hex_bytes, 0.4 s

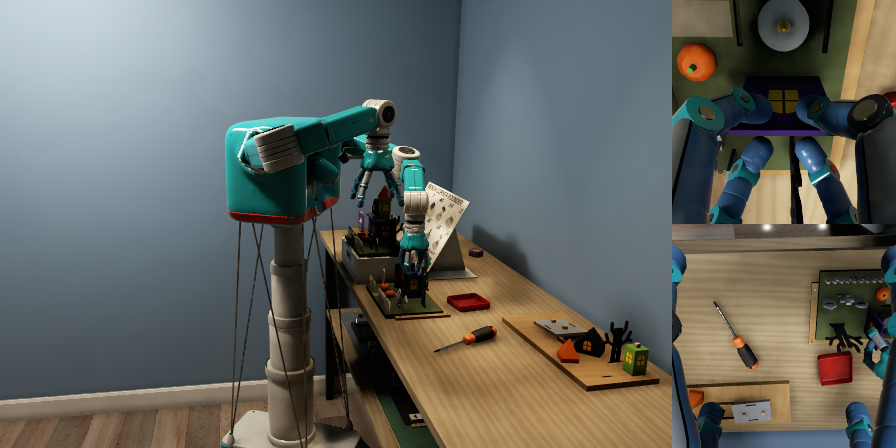R 104 294 1512, 0 100 1, 60 -1 80, 126, tips 0 -73 123, 72 0 123, 0 72 123, -72 0 123. L 236 562 1734, 1 100 1, 57 -1 82, 24, tips 0 19 123, 18 0 123, 0 -19 123, -19 0 123. Base. Camera 658, 0 23 97, 100 0 0

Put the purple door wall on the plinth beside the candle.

8008008008008008000008008008008008008008008008008008008008B8ACD4DF7FC8055A2CAF800800800800800800800800800800800800800800800
